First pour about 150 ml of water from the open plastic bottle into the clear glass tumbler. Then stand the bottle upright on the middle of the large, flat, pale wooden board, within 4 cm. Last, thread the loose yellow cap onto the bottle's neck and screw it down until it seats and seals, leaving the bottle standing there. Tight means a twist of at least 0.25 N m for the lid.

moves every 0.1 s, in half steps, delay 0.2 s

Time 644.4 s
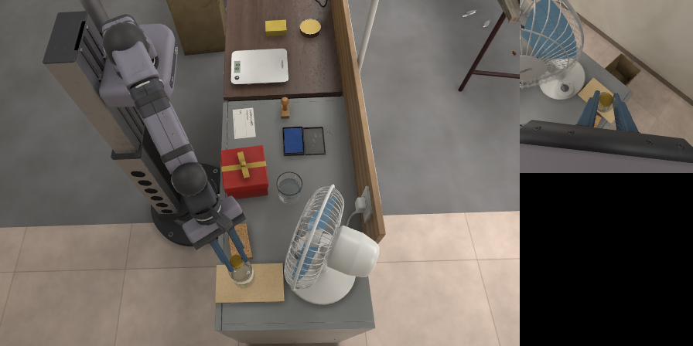C564 R470736303525588460416500446031e420646394

hold
R499538506504504501500
R497538509504508501500
R497538509507512503500
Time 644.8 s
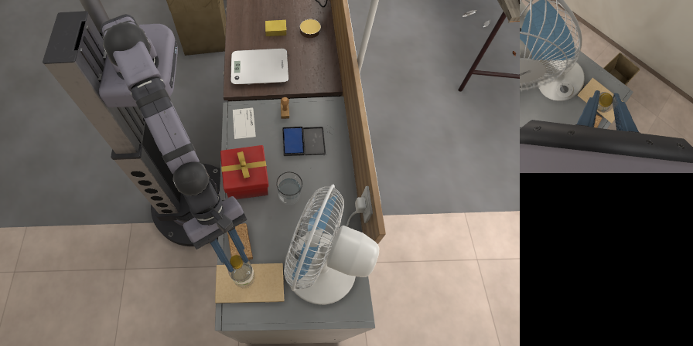C564 R471736303525588460415500447031e421646394

R497538509507518503500
R497538509506526501500
R495538509508530501500
R497538507508532501500
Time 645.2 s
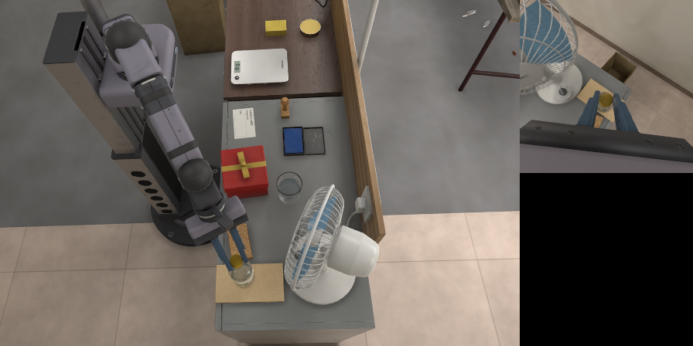C564 R470736303521588457411499455031e422645395

R497538507508532501500
R497538509508532501500
R497538509508532501500
R497538509508532501500
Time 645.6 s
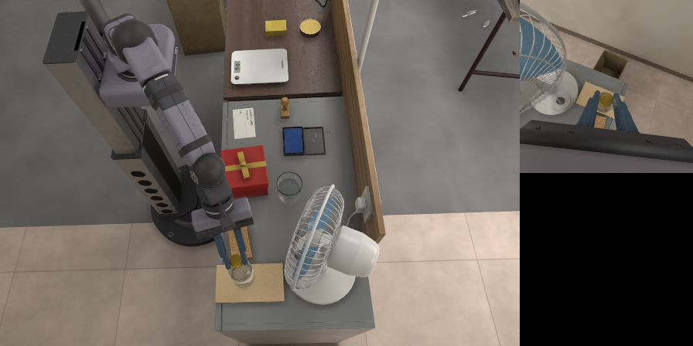C564 R470736303511588453403500477031e425646396

R497538509508532499500
R495538509508534499500
R497538509508534499500
R497538509508532499500
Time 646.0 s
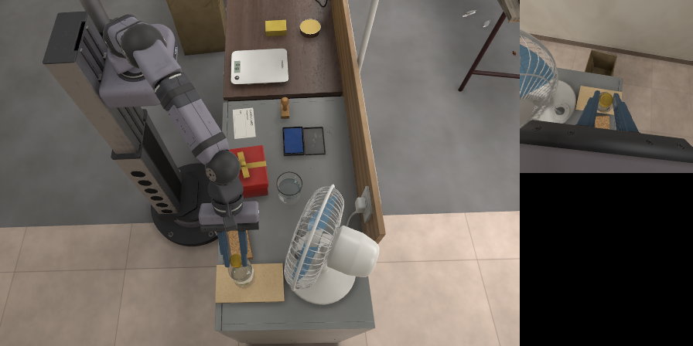C564 R469736303500588452400500500031e429649396

R497538509508532499500
R497538509508528499500
R499538508508522499500
R499538508508516499500
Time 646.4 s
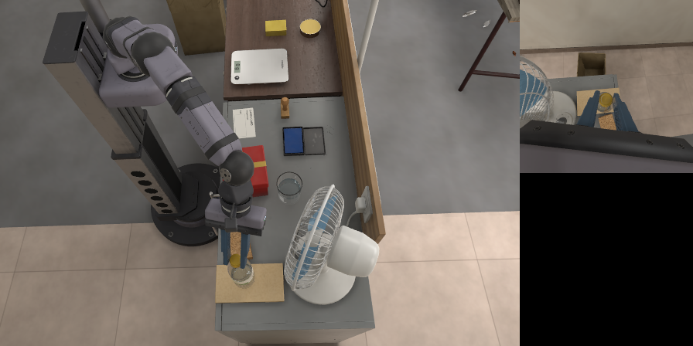C564 R469736303489588453403500524030e433655395

R499538508508510499500
hold
hold
R501528506
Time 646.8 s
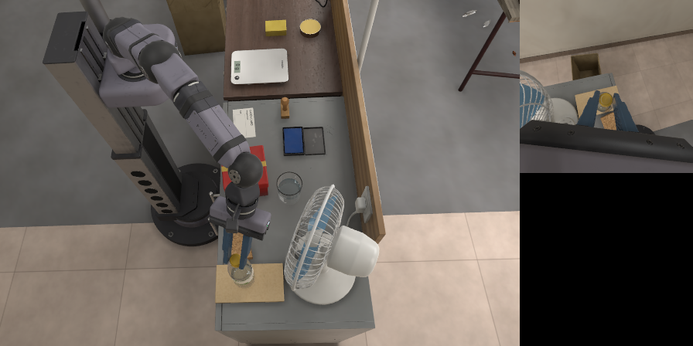C564 R469736304483588455406500535030e435659394

R501520504
R500510500508502497500
R500504500
R500502500
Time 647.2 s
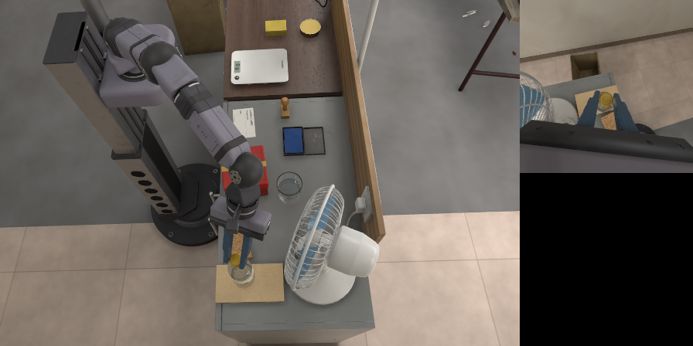C564 R469736304483588456407500536031e435659393

hold
hold
hold
hold
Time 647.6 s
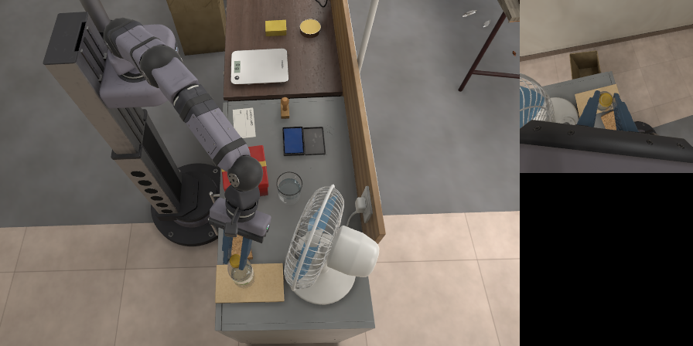C564 R468736303483589458407500536030e435660393

R502502502
R502504502
hold
hold
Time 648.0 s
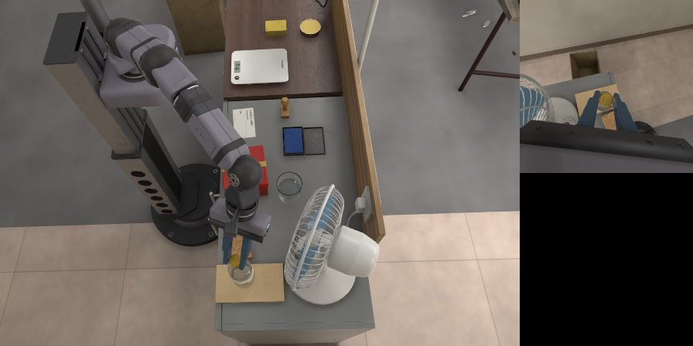C564 R469736303483589458407500536030e435660393

R500504502502500500520
hold
hold
R500498498
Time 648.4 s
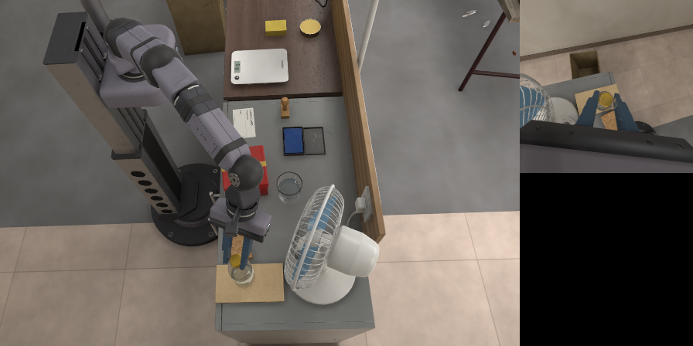C564 R469737304483589458407499536048e435660393

R500498498500496498500
R500500500500488500500
R502500500500478500500
R504500499500464500500
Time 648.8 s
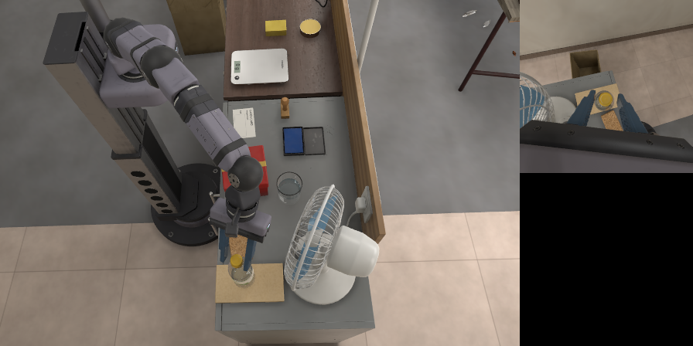C564 R469737304484590458406500535050e434660393

R502500500500456500500
R502500500500450500500
R502498500500448500500
R504498499500448500500
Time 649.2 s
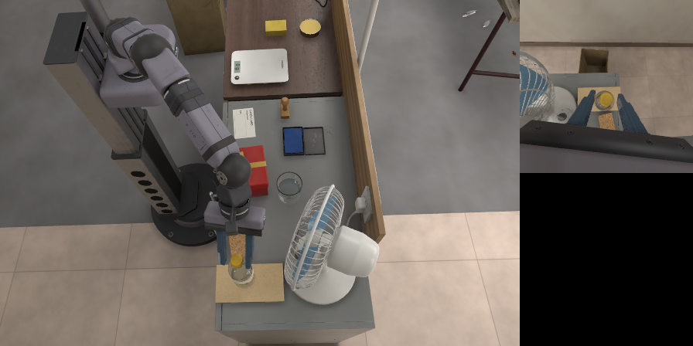C564 R469737304495589456401499511050e430652395

R504500499500448500500
R502500500500448500500
R502500502500448500500
R502500502500448500500
